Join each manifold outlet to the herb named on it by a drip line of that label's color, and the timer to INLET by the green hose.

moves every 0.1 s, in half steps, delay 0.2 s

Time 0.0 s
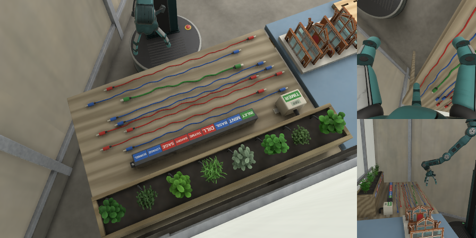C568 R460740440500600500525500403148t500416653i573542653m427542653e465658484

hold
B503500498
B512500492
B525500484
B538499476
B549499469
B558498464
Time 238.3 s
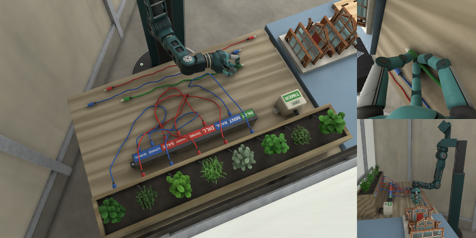C568 R553760417569570520433572480011t500482652i510506653m490506653e471740460

R498486499
R496468499
R490446497
R485438496
R490456497
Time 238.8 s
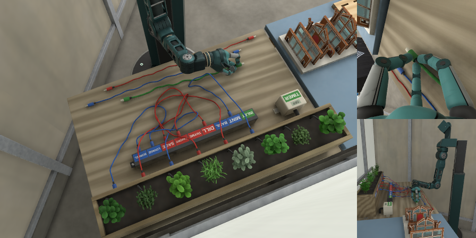C568 R553756417569570520433572480011t500482652i510506653m490506653e471740460

R496482499
hold
hold
R531500516507510488500
R560498531514522475500
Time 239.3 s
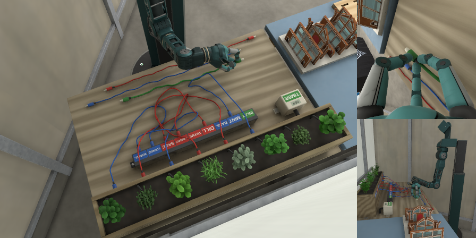C568 R551749417569570520433572480011t500482652i510506653m490506653e471740459

R574498541520530470500
R572498537523536470500
R572500527523542473500
R570502513523546480500
R565504494523548487500
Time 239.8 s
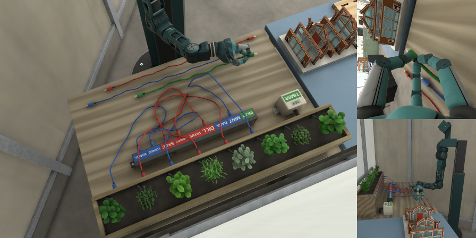C568 R567748424585552512448585505011t500482652i510506653m490506653e467740468

R558506476522548494500
R545508467520546497500
R535506464517544501500
R525506464516540502500
R525502464513536503500
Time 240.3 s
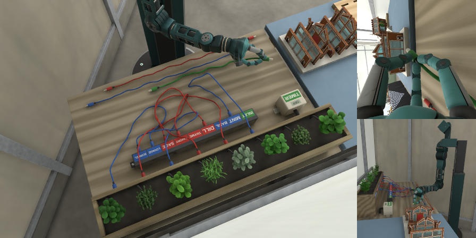C568 R581748420589544487462585537011t500482652i510506653m490506653e467740469

R526504459513538503500
R528504456515542504500
R532506451520546507500
R533510447522548511500
R531512443522546514500
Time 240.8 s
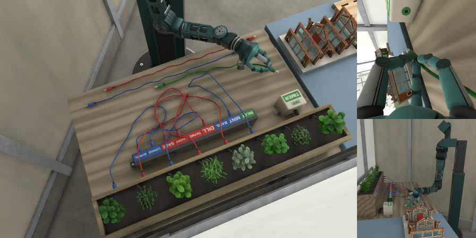C568 R588750408577551462479577560011t500482652i510506653m490506653e476740465

R529512442522544517500
R524510445519534515500
R520508455512522511500
R509506472505510506500
hold
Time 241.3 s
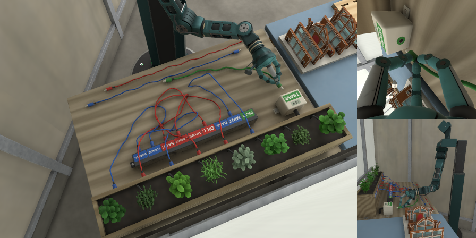C568 R595754394554567449495563578011t500482652i510506653m490506653e499733459

hold
hold
R508500493500510493500
R515500487501518486500
R515500487503514487500
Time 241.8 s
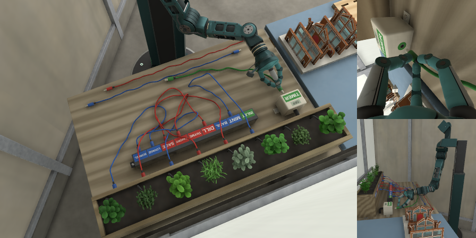C568 R596754392552568448497562578011t500482652i510506653m490506653e503731457

R508500489
R503498490
R501498488
R504500485
R507500485
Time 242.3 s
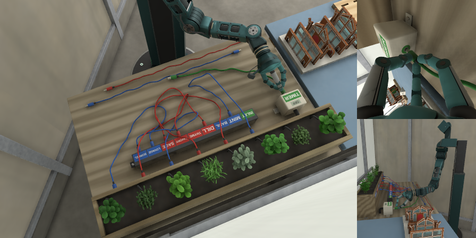C568 R598754388552565445507561579011t500482652i510506653m490506653e507729456

hold
hold
hold
R501502496
R496502505
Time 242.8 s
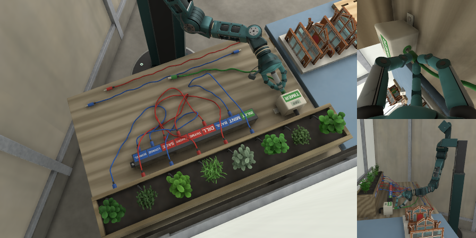C568 R599754388552565445507561579011t500482652i510506653m490506652e508728455

R496502512
R494502518
hold
R498498509
R500498503
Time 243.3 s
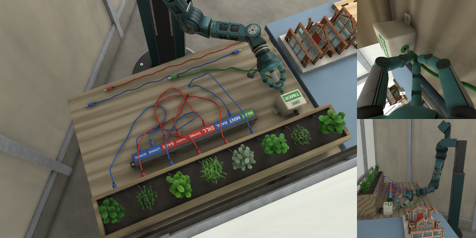C568 R597754390552565445507561579011t500482652i510506653m490506653e506729456

hold
hold
hold
hold
R497500500
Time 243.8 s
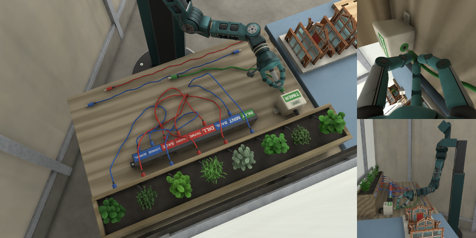C568 R598754391552565445507561579011t500482652i510506653m490506653e506729457

hold
R498500499
hold
hold
R498500496504504485500
R499502492506506472500
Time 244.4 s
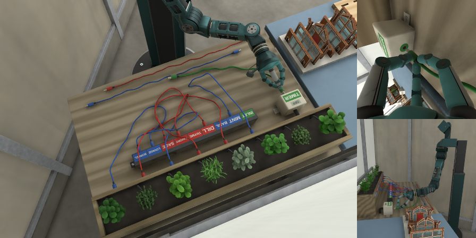C568 R597754391552565445507561579011t500482652i510506653m490506653e506730457

R500502490505506476500
R503500490
R506498489
R506500489
R503500492
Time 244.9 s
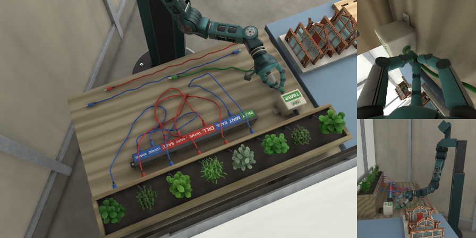C568 R598754388559559445518557580011t500482652i510506653m490506653e504730456

hold
hold
R501500496
R502500494
R502500491
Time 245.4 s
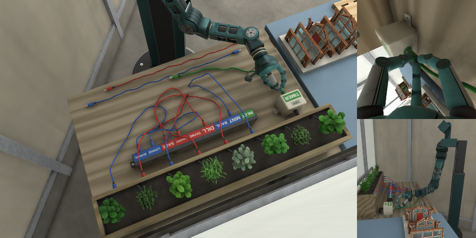C568 R598754387559559445518557581011t500482652i510506653m490506653e505730456

R503500490
hold
hold
R502502494
hold
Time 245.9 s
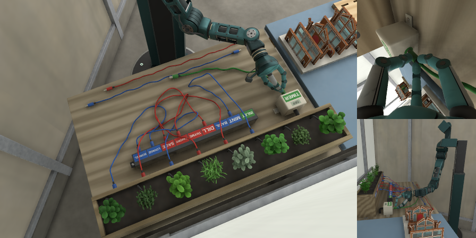C568 R599754387559559445518556581011t500482652i510506653m490506653e506729455

hold
R501500488
R503500480
R504500475500500500500
R505500474
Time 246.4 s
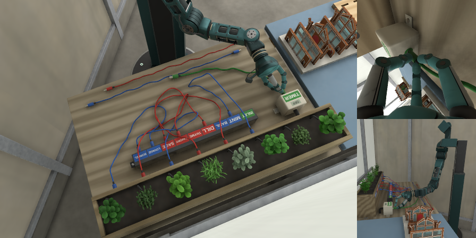C568 R599754386559560445518556581011t500482652i510506653m490506653e506729455

R505500471
R506502469
R502502474
R499500479
R497500490
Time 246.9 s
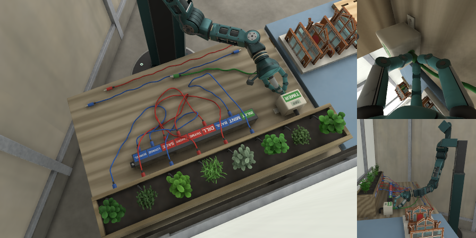C568 R600755384560560447516556581011t500482652i510506652m489506652e507728453

R496498502
R496498505
R495498506
hold
R498500506
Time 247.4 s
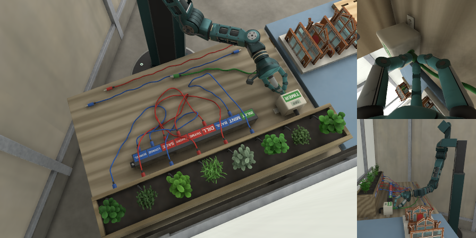C568 R599754385559560446517556581011t500482652i510506653m489506653e506729454

hold
hold
R501498498t500501500i504502499m496502499
R504498495t500500501i508505499m493504499
R501494498i509505499m493504499
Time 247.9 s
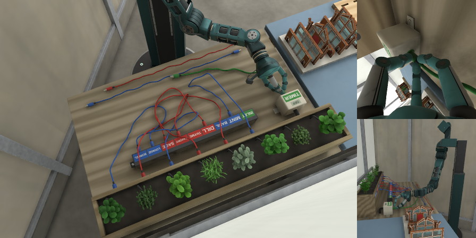C568 R599754385559559445518557580011t500482652i510506653m489506653e506729454

R498488506i507504499
R496472515495498504500i502501501m499501501
R496452522485494506500i499499501
R501428518465488513500m501499501
R506412515449482521500t500500499i498499500
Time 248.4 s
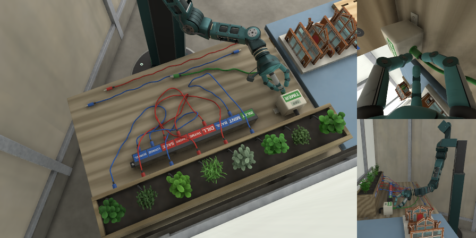C568 R599750386559559445516559579023t500482653i518511652m483510652e506729455

R506406509435482529500
R500406507429484534500
R494410508427488540500
R491414508427492543500
R490422510429498544500
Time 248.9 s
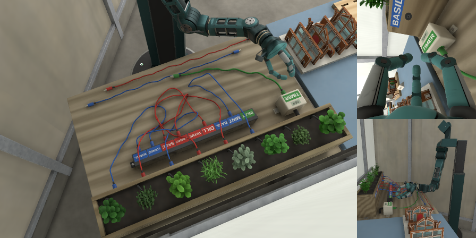C568 R600727389556540427489591541021t500482652i516509653m484509653e504731458

R490428513429502544500
R489436517432504546500
R490440520432506549500
R490440523432510549500
R493440525432512546500
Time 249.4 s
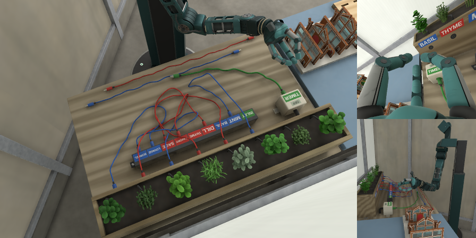C568 R597708392545509411451586484021t500482652i516509653m484509653e501732459

R496442532430512545500
R499444537430512545500
R503444545430512542500
R505444549431510538500
R506454545440508529500
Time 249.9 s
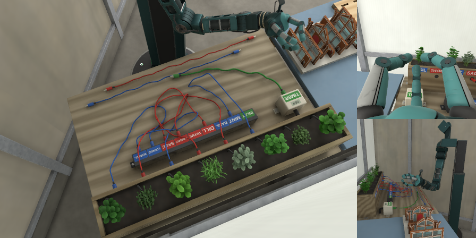C568 R596693399540475412423543453021t500482652i516509653m484509653e498734460

R505466539454506520500
R506472535461504515500
R506474535462504514500
R507470550449504517500
R511468571434504520500
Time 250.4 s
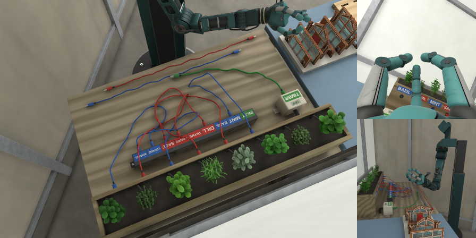C568 R597682410544445428414498449021t500482652i516509653m484509653e497734460

R512470587422506523500
R511476591419506524500
R511492591419506524500
R510504588419506524500
R510522586419508527500
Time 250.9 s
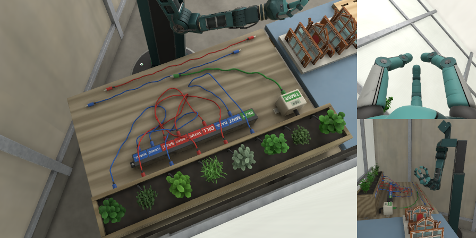C568 R600674432554422470417454470021t500482652i516509653m484509653e495735461

R509534577421508528500
R506550565423510529500
R502562554423512532500
R497574540425514533500
R491580528425514536500
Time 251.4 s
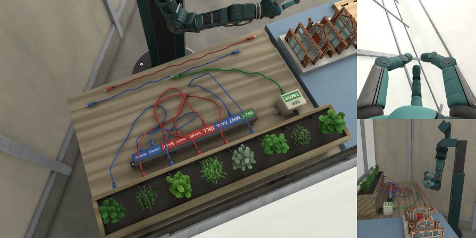C568 R603683453572434519431430518021t500482652i516509653m484509653e492736462

R483588512428514538500
R474592498428516541500
R465592480430518542500
R454590468433520545500
R441588455436522547500
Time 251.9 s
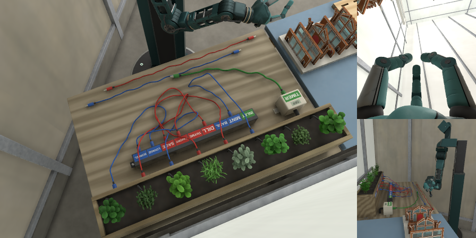C568 R599706457591482537459441570021t500481652i516509653m484509653e485738464

R430582444440522549500
R417562434444524548500
R408542430446526544500
R399522428453530542500
R393510429458530538500
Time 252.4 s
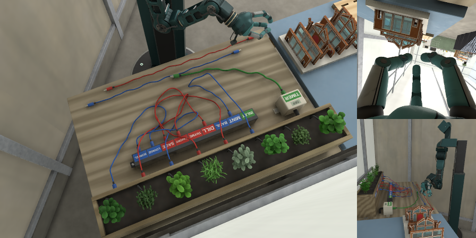C568 R584726445593532518490474596021t500481652i516509653m484509653e476740467

R391506432465532539500
R390510433470534540500
R388514439476534542500
R388520445482536544500
R390522453486536545500
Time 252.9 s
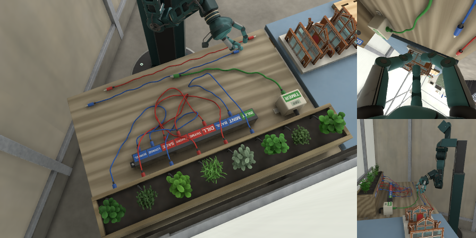C568 R553732424572564474522515597021t500481652i516509653m484509653e468740469

R392524460490536546500
R395526470492536547500
R401526478495536546500
R408526488499534547500
R415528493503534545500
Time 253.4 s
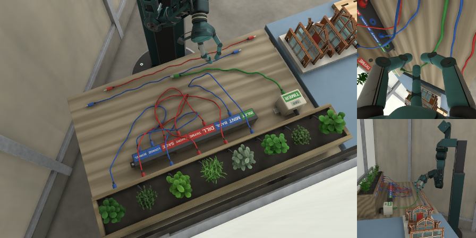C568 R527737413535580452539534586021t500481652i516509653m484509653e465741470

R426528499503532545500
R433528502504530544500
R444528505505524536500
R455528506505518529500
R472520504502510517500
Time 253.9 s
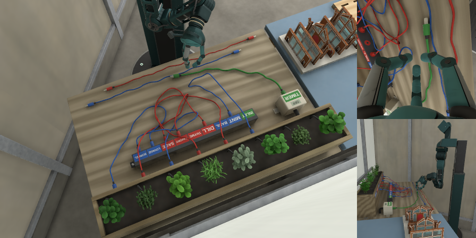C568 R502745412483585450545552573021t500481652i516509653m484509653e466741470

hold
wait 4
R501500498
hold
hold
hold
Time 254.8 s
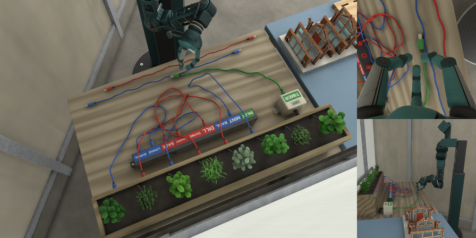C568 R497748413472584453544555571021t500481652i516509653m484509653e465741470

R489510492502504501500t500495500i504502500m496502500
R477520480502508501500t500492500i506504500m493504500
R469524474500512500500
R470524477500510500500m496502500
R478528486500506500500
R486532495
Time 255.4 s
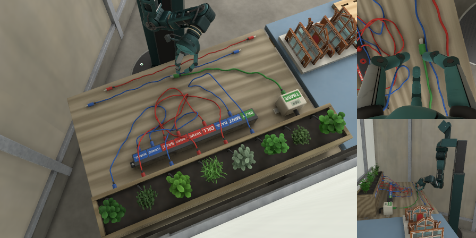C568 R493751409469584455547555569033t500475652i521512653m479512653e464740470

R494526498
R498518499
R502508491
R505504481
R507502465
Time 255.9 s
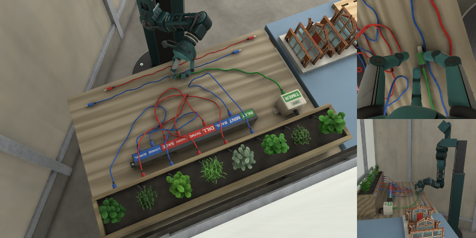C568 R490758407468584456549555568036t500474652i522513653m477513653e461740472

R508502456
R506502469
R502502494
hold
hold
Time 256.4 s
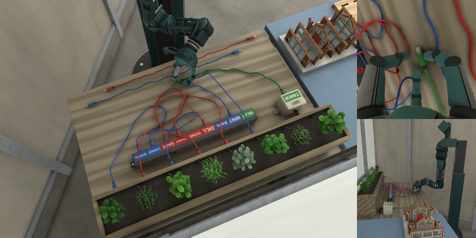C568 R492759400468584456549554568036t500474652i523513653m477513653e465741470

hold
hold
R508500506494510505500t500502500i497498500m503498500
R515502514490520510500t500504500i495497500m505497500
R521502516487524510500t500504500
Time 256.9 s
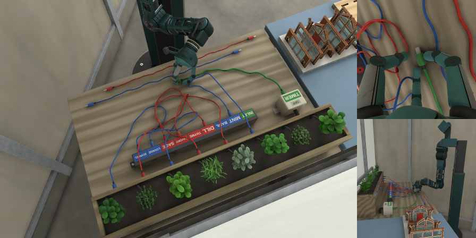C568 R492759400468584456549555568036t500474652i523513653m477513653e465741470

R520502513490522510500t500504501i495497500m505497500
R514502508492514507500t500504501i497498500
Rt500504498i494497497m506497497
R498502499t500513494i484491491m516491491
R500502497t500501500i501500500m499500500
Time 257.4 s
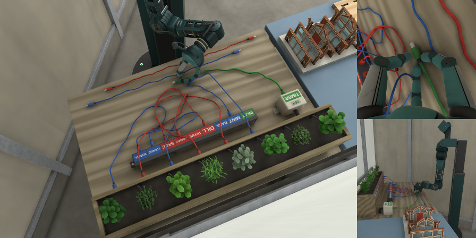C568 R495759403454576455554564554023t500479653i517510653m483510653e473740466

R500506497
R501508498i509505505m491505505
Ri504502502m491505504
Rm490506505
Rm489506505
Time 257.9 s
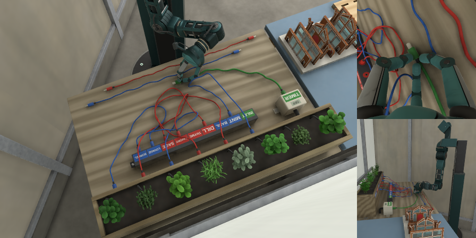C568 R495760403454576454554565553015t500482652i515509652m490506649e473740466

Rm488507506
Rt500499500m486508506
R500498497500502503500m485508506
R500494497498504503500m485509506
R498494496m489506504
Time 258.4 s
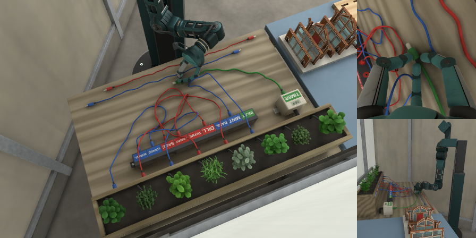C568 R495760403454576454554565553017t500481653i516509653m489507650e473740466

R497500498m497502501
R497504498m500500499
R498506499m502499499
R498508499m503498499
R498510499m503498499
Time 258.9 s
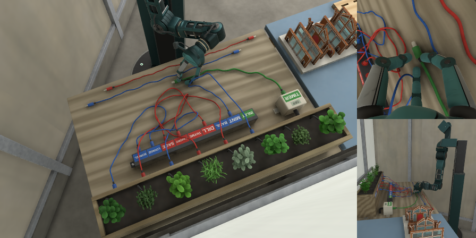C568 R495759403452575454555566551026t500481653i516509653m478513655e474740466

R497510500
Rm502499500
hold
Ri501501500
Ri490494499m509495500
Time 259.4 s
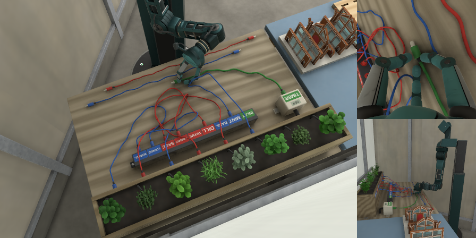C568 R495760402453575454555566551021t500481653i516509652m483510652e473740466

Ri481489493m519489493
hold
Rm515492493
Rm514493494
Rm513493494
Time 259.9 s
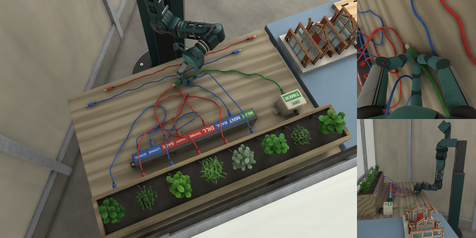C568 R495760402452575454555566552011t500481653i509505652m489506652e473740466

Rm513493494
Rm512493494
Rm512494494
Rm512494494
Ri487492492m511494495
Ri487492492
Ri487492492m511494495
R500498500i487491491m510494495
R502486501i486491491
R503468502i486491491
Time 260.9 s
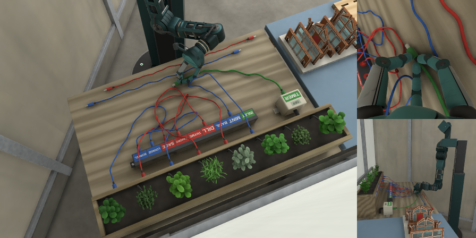C568 R495760403452575454554566552011t500481653i509505653m490506653e473740466

R508446506i486491491m512494495
R510438510i486491491
R508456509i486491491m513493496
Ri486491491m513493495
R500498500i486490490m513493495
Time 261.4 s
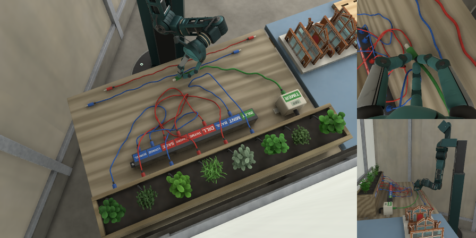C568 R496750404453575454555566552011t500481653i509505653m490506654e476740465

hold
hold
R515498507503486500500
R538496516505466496500
R552494524505452496500
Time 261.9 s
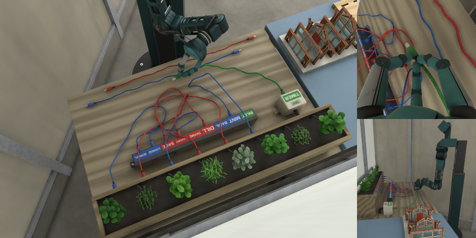C568 R497749404452575454554566552010t500481653i509505653m491505655e477740465

R552494524505448496500
R551494522507446498500
R550496520508446499500
R552496517507446500500
R556496512506446502500
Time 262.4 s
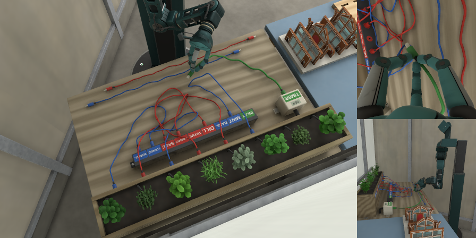C568 R510747410476579443528562574010t500481653i509505653m491505655e471740468

R564498506504448501500
R569502495503448502500
R577504481503448502500
R584506466502446501500
R587508448498448499500
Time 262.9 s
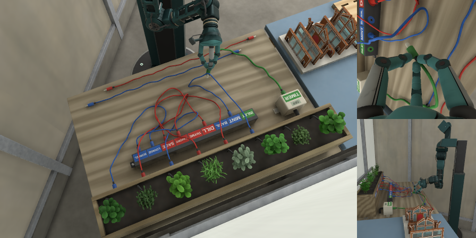C568 R527747411502581442490558581010t500481653i509505653m491505655e466741470

R589512432495450496500
R574514413494460491500
R550516398494470488500
R527518395494484488500
R517518405494492491500
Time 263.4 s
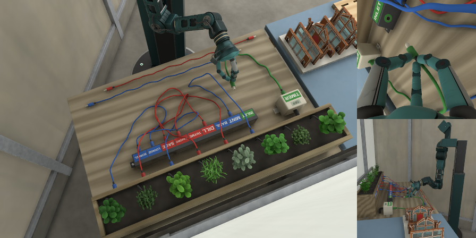C568 R548750395527580446460560569010t500481653i509505653m491505655e471740467

R513518424498496493500
R511516443
R508510463
hold
hold
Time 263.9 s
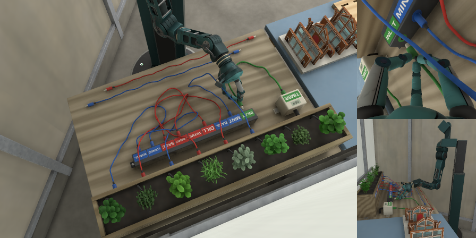C568 R553754375535577446460564565010t500481653i509505653m491505655e477739460

hold
hold
R500498497
R500496493
R500496490
R502498491
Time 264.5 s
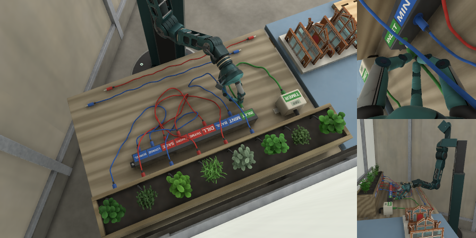C568 R553754374535576446460564565010t500481653i509505653m491505655e478739459

R504500491
R506500489
R505498486
R505498484
R505500484
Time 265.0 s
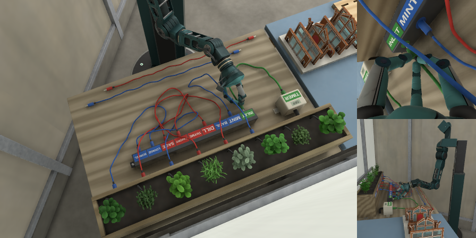C568 R554754372535577446460564565010t500481653i509505653m491505655e480738457

hold
R504500485
hold
R503500487i486492491
R501500496
